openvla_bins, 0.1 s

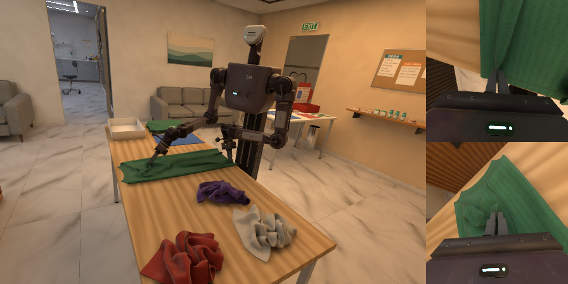R -371 116 1209, -60 79 -14, -17 5 98, 4. L 117 120 1377, 11 99 0, -49 6 87, 4. Base. Camera 1423, 11 -93 -36

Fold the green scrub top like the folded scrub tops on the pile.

127 127 130 128 128 128 13 128 128 128 128 128 128 0 128 128 128
